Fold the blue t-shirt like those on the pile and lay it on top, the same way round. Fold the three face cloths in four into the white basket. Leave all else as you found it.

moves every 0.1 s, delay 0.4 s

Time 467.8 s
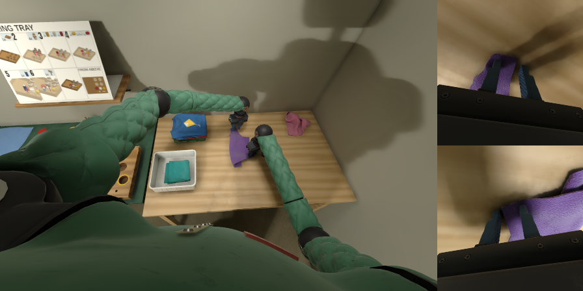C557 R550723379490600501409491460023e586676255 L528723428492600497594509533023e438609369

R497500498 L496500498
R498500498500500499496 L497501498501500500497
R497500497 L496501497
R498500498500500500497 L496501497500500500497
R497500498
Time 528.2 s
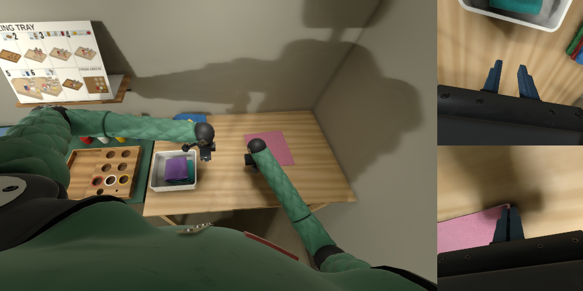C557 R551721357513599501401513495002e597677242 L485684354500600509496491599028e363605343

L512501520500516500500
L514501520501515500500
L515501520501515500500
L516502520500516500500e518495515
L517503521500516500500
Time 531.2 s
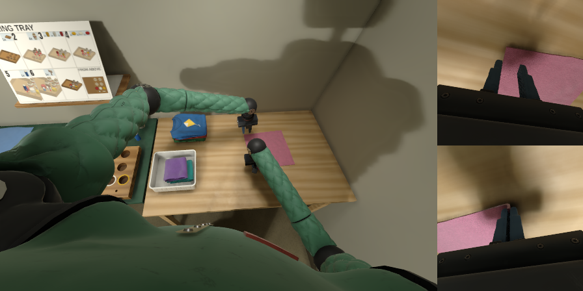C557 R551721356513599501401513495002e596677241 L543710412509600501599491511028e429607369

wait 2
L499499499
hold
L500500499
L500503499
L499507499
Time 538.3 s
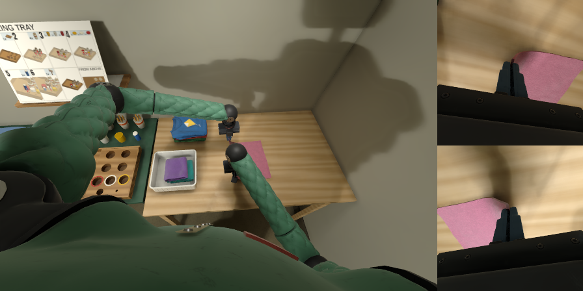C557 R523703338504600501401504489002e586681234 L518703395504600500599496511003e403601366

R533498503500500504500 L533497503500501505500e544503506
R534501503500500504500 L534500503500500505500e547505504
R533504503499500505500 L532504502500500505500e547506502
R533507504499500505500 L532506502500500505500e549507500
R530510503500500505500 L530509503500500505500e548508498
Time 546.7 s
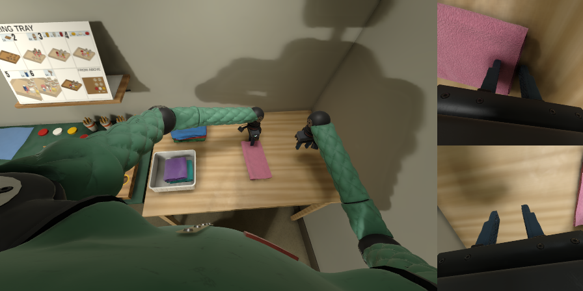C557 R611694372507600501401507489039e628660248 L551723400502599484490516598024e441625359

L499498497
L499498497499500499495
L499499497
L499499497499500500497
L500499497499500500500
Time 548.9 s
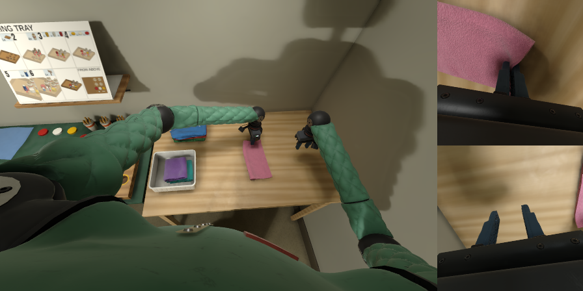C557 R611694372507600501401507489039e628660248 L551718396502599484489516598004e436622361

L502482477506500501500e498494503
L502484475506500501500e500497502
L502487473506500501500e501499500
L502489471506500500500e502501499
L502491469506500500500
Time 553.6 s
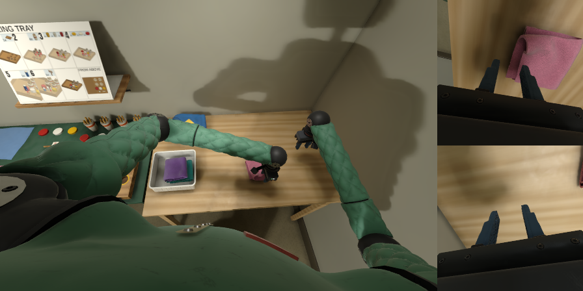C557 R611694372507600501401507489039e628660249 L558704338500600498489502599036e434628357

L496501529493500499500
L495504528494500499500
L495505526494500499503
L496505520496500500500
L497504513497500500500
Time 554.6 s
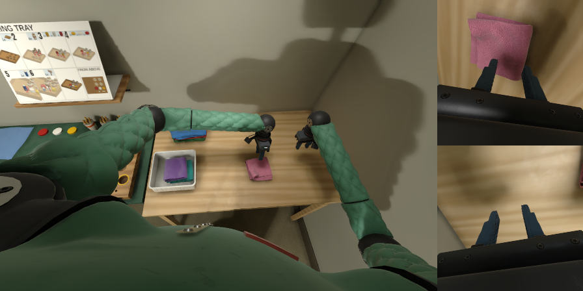C557 R612694372507600501401507489039e629660248 L555704365503597476489525596043e431624360

L499506500
L499511500501498500500
L499513500502497500500
L499515500502497500500
L499516500502497500500
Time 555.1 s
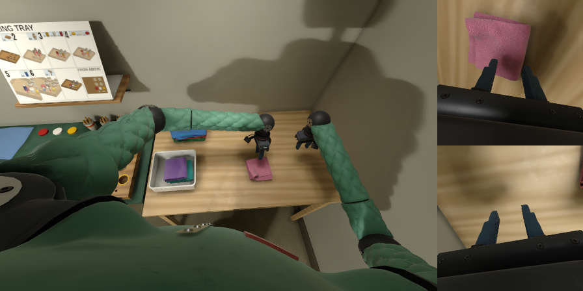C557 R612694372507600501401507489039e629660248 L555705366503597476489524596043e431624359

L499517500502497500500
L499517499
L499516499501499500500
L499514499e509504497
L499509500
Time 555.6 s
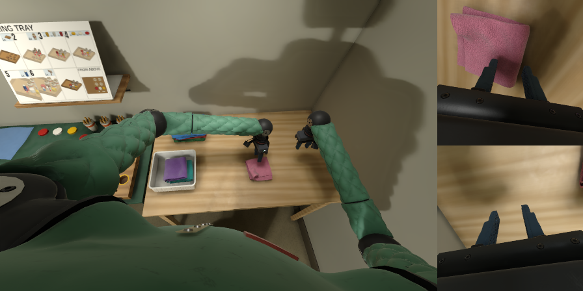C557 R612694372507600501401507489039e629660248 L555714366504598479483521596043e432628357

L499506500500500500495
L499503498
L499500498500500500491
L499499497
L499500497501500500494
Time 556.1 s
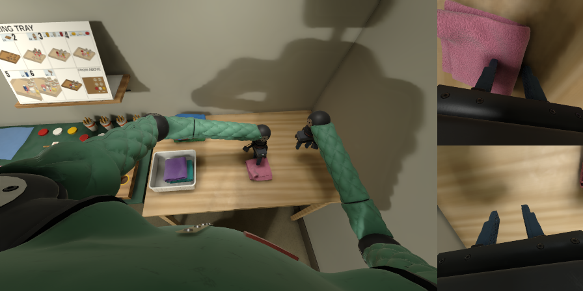C557 R612694372507600501401507489039e628660248 L555722366504598480482520596044e434631355

L499500497
L499500497500500500496
L499500496
L499500497500500500495
L499501496
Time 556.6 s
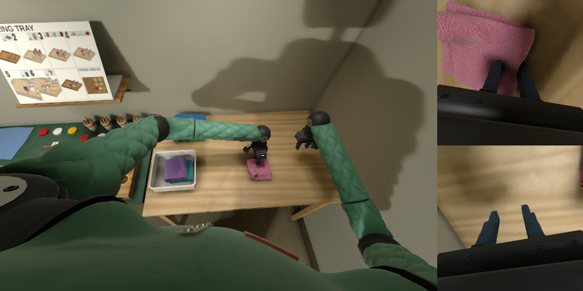C557 R612694372507600501401507489039e629660249 L555722365504598480482520596029e434631355

L499501496500500500494
L499501496
L499501496500500499494
L500501495
L499502496500500500493
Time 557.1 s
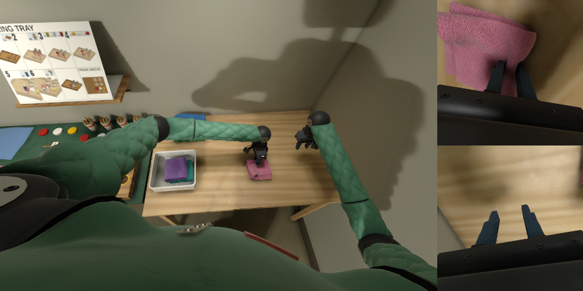C557 R612694372507600501401507489039e629660249 L555722364504598480482520596018e434631355

L499502497500500500493
L498503497500500500495
L498503497500500501495
hold
hold
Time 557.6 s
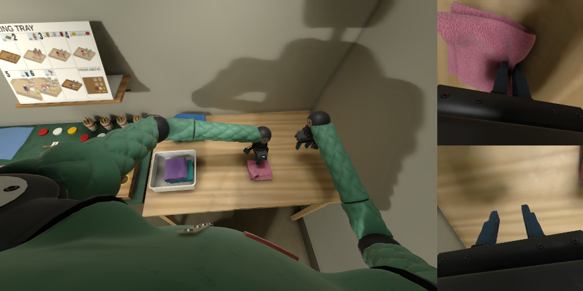C557 R612694372507600501401507489039e629660249 L556722364504598480482520596009e434632355

hold
L497497497501500500500
L497489496502500500500
L498480495503500501500
L499471494504500501500
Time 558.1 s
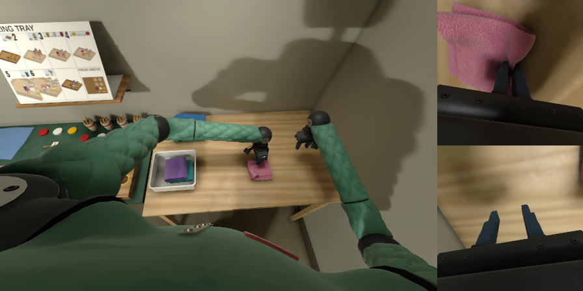C557 R612694372507600501401507489039e629660249 L556721363504598481482520596008e434631355

L498465492505501501500e498485510
L496464490505502501500e497484511
L494464489504502501500e496486510
L492465490504502501500e494487508
L490467493504505500500e493486508
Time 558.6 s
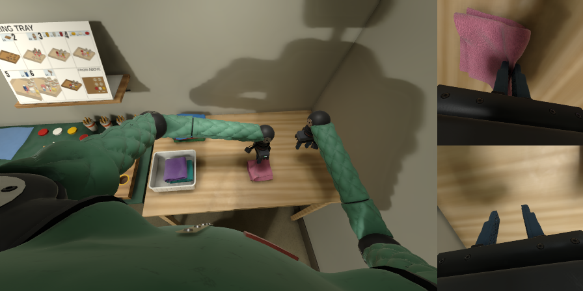C557 R612694372507600501401507489039e629660248 L555710360503599487483513598008e431627358

L487471495503508500500e491485508
L480474496503511500500e486483508
L474475496503514500500
L468478495502515500500
L466479495502516500500
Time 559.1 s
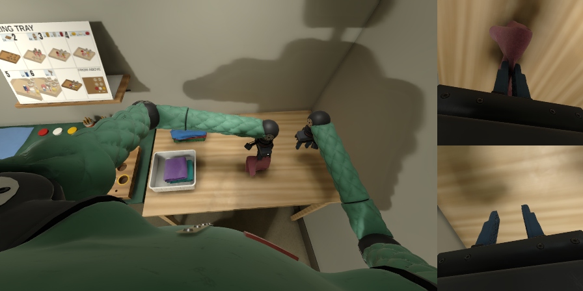C557 R612694372507600501401507489039e629660248 L550692356501600495491505599008e425618363

L465481495501516501500
L466484496501516501500
L467485497500517500500
L467486497499518501500
L466486498499518501500e473479500
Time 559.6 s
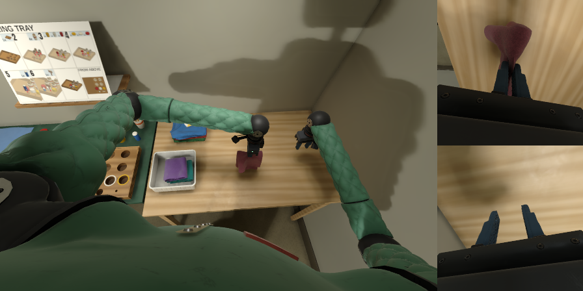C557 R612694372507600501401507489039e629660248 L534681354500600499518501598008e410608365

L465487498499517501500e472478499
L464488499499517501500
L465489499499518501500
L465491499498518501500
L464492500498517501500
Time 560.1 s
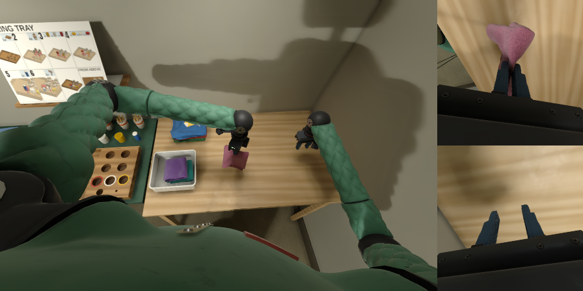C557 R612694372507600501401507489039e629660248 L516673354499600499549502587008e393597365

L464495499499517501500
L464497499499517502500
L464498498498515503500
L463499498498514504500e478485491
L464499498498514504500
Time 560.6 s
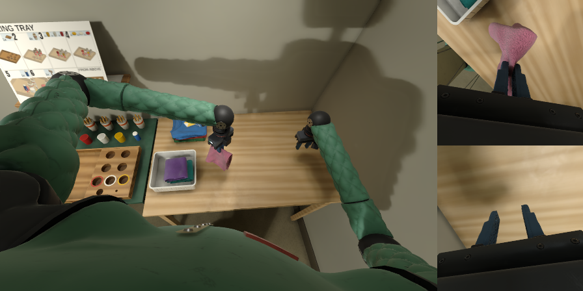C557 R612694372507600501401507489039e629660248 L497669354497600497574504567008e376588360

L464498499498514504500
L463499499498514505500
L464499498499514505500
L463499497499514504500
L464499497498514504500
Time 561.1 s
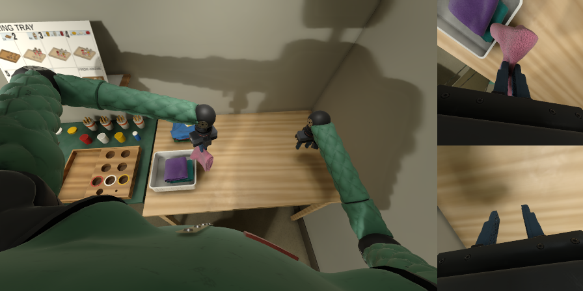C557 R612694372507600501401507489039e630660249 L477669354489599495589512544008e362580353

L464499497498511506500e484488489
L464500496498508507500e487489490
L466503496498505508500
L465506496499504509500
L465508496499503509500
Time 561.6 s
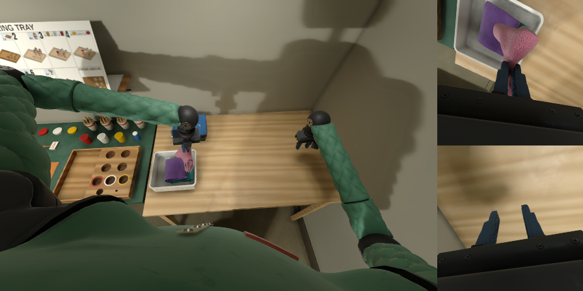C557 R612694372507600501401507489039e630660249 L457669353480598496596521520008e350574345

L466509496499502508500
L469510496499502508500
L473510495499502508500
L479508497499502506500
L485505497499502504500
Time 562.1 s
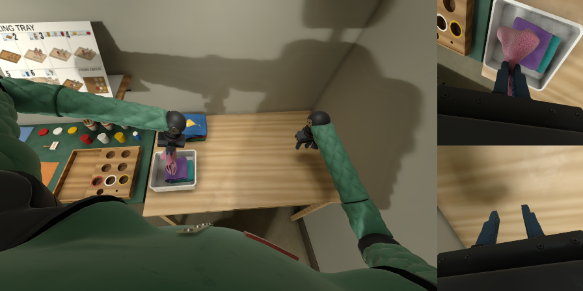C557 R612694372507600501401507489039e630660249 L437674352466594495593535513008e342572337

L493502498
hold
L501498498500500501500
hold
hold
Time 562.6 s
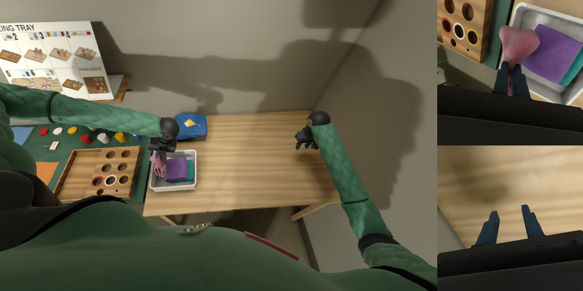C557 R613694373507600501401507489039e630660249 L427679351457590495590543510008e339572334

hold
L500498499
hold
hold
hold
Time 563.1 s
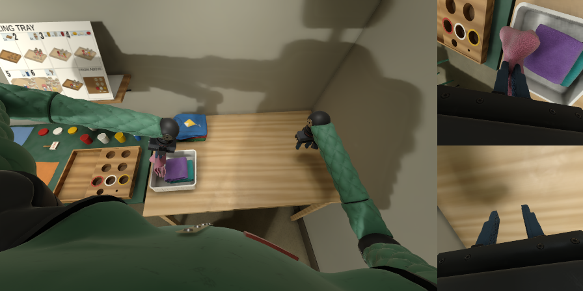C557 R613694373507600501401507489039e630660249 L427678351457590495590543510008e339572334

hold
hold
hold
hold
hold
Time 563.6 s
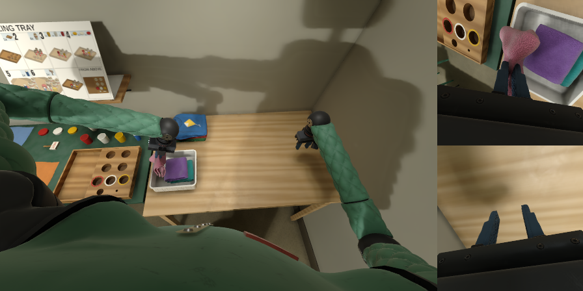C557 R613694373507600501401507489039e630660249 L427678351457590495590543510008e339572334

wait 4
L499502499500500502500e504501506
L497506499e507501508
L496509499500500503500
L497511499500500503500
L499514499500501504500
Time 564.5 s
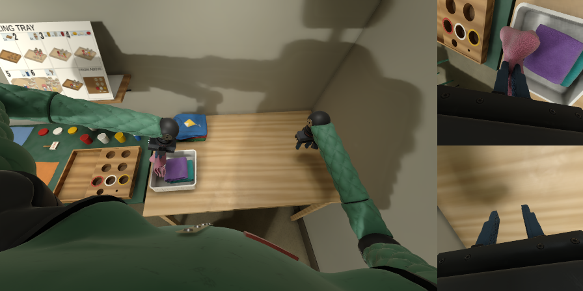C557 R613694373507600501401507489039e630660249 L426679351456590495589544510008e340572334

L501514499500501504500
L506512499
L511510499500500502500
L514507500
L516506501
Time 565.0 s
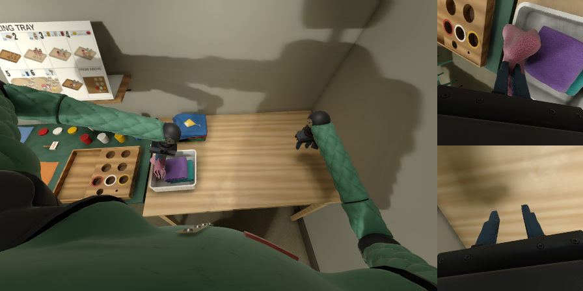C557 R613694373507600501401507489039e630660249 L425686351452587495587549509008e344575338

L516505501499500501500
L517505501
L516506501500500502500
L515507500
L515508500
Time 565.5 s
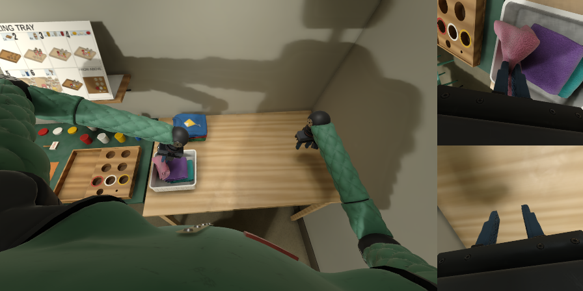C557 R612694372507600501401507489039e630660249 L432691352450586494586550509008e351581344

L514508500500500501500
L514508500500500502500
L513509500
L513511500500500501500e521509512
L511511500500500501500
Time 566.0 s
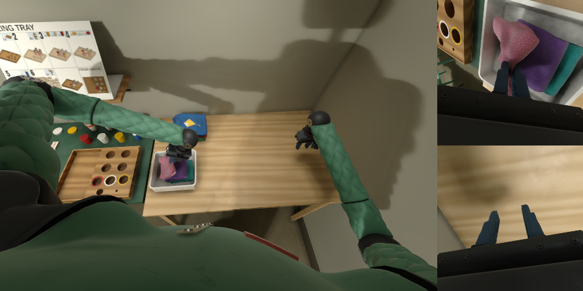C557 R612694372507600501401507489039e630660249 L440696352448585494585552509008e360586349

L511511501500500501500
L510512500500500501500
L509511500
L507511500
L506509499
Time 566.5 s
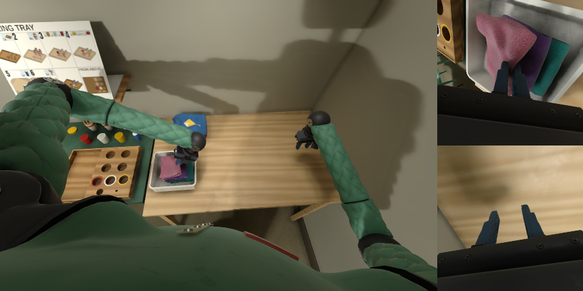C557 R612694372507600501401507489039e630660249 L447703353447584494584554509008e368591354

L504505499
L501502500
hold
hold
hold
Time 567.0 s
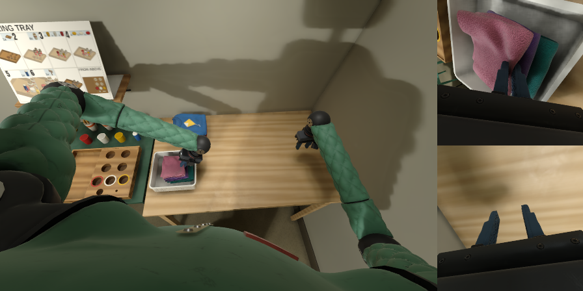C557 R612694372507600501401507489039e629660248 L450709353446584494584554509008e373595355

hold
L501498499
hold
L501499499
hold
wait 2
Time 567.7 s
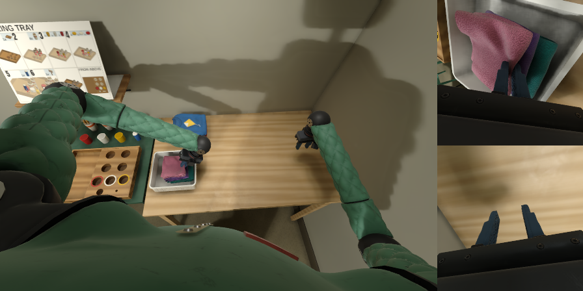C557 R612694372507600501401507489039e630660249 L451709353446584494584554509008e373595355

hold
L500498499500500501510
L500498499500500500518
L500497499501500499500
L502496499501500498516
L505496500500500496500
L507496500500500494500
L508496500501500493500
L510495500501500491500
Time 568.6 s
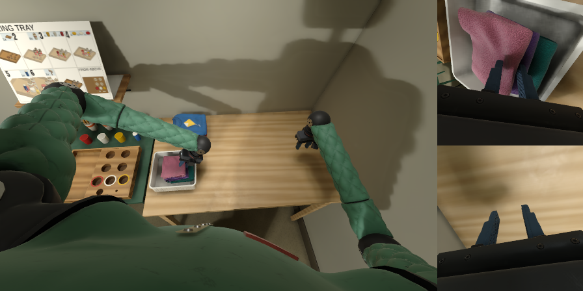C557 R612694372507600501401507489039e629660249 L451708353448585495584553509027e373595355

L511492500501500490500
L510489500502500489503
L508484500502500488500
L506480500501500488508
L504474499501500489500
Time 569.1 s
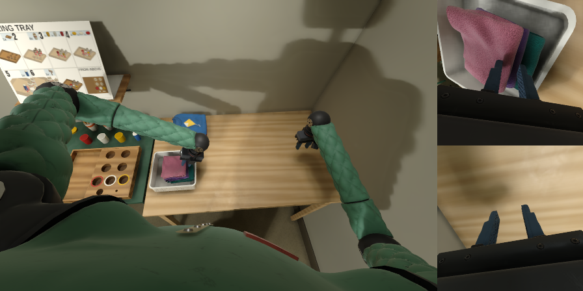C557 R612694372507600501401507489039e630660249 L456706354461592495591540510027e368593353

L502471498501500489505
L501469499501500489500e478481488
L500472499501500491505
L500475499501500492500
L500481499501500493505
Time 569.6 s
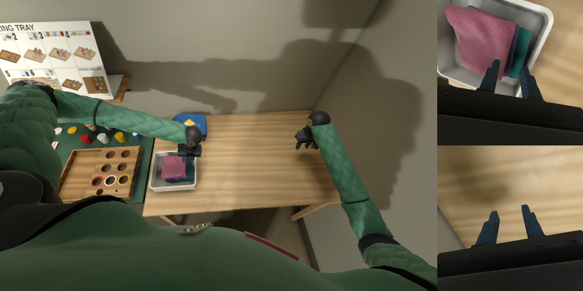C557 R612694372507600501401507489039e630660249 L459694354482598498598518511040e355586346

L501486500501500495500
L501492499
L501496499500500499500
hold
hold
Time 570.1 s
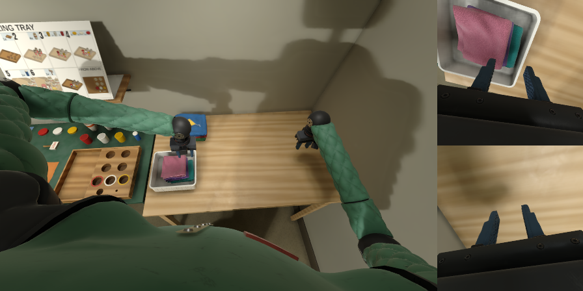C557 R612694373507600501401507489039e630660249 L459683355496600500599504511050e346579340

hold
hold
hold
L501498498
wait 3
R500497499500500500504 L507495498500498500503
R499495499500500500509 L515490498500497499509
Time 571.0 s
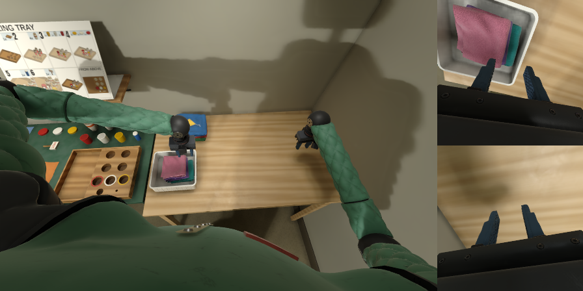C557 R612694372507600501401507489039e630660249 L459682354497600500599503511050e345578339

R499493499 L524485498500497499500
R499492498500500500507 L530483498501496499506
R498491498 L534483497501495499500
R497490499500500500507 L536483496500494499506e528505523
R497490499 L538485496500494499500e531506524
R498490498500500500506 L538489496500494499505e532508523
